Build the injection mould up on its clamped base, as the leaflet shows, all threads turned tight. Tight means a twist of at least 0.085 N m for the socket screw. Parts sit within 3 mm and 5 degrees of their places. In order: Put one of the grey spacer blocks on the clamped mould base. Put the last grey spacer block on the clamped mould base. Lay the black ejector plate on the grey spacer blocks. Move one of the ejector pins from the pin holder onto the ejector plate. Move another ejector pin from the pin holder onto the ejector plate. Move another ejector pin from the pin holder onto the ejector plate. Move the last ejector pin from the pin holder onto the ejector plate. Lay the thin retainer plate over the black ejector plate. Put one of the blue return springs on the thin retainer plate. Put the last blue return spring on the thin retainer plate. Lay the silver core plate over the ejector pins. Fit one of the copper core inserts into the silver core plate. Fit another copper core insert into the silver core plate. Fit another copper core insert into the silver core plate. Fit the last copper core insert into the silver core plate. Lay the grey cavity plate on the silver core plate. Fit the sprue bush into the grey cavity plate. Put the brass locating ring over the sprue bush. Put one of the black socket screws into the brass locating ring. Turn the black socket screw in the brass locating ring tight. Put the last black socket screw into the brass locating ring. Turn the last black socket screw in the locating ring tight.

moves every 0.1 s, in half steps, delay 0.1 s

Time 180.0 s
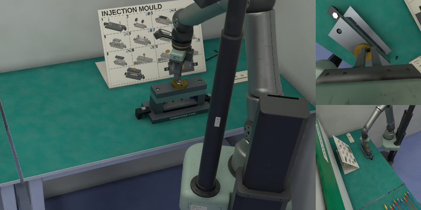C537 R533756634500600500520500598014e576645574

R500500500500392500500
R500502500500394500500
R500502500500394500500
R500502500500392500500
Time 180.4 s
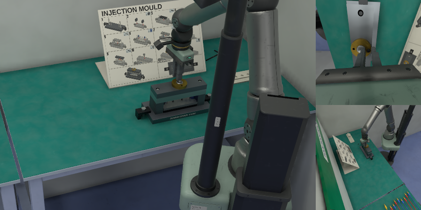C537 R533756634500600500442500582014e579645576

R500500500500392500500
R500500500500394500500
R500500500500408500486
R500500500500488500500
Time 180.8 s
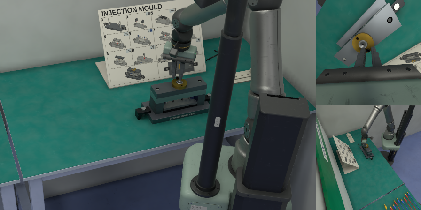C537 R534756634500600500401500514014e582646578

R500500500500572500500
R500500500500612500500
R500500500500620500500
R500500500500620500500
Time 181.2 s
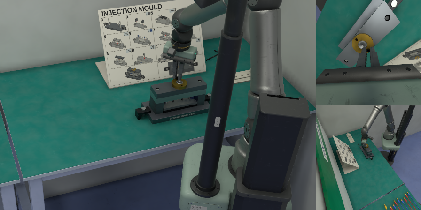C537 R534756634500600500410500544008e581646577

R500500500500618500500
R500500500500618500500
R500500500500618500500
R500500500500618500500
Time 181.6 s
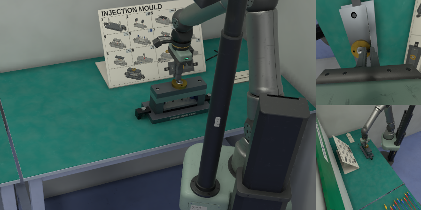C537 R533756634500600500478500598008e578645575

R500500500500620500500
R500500500500620500500
R500500500500618500500
R500500500500618500500
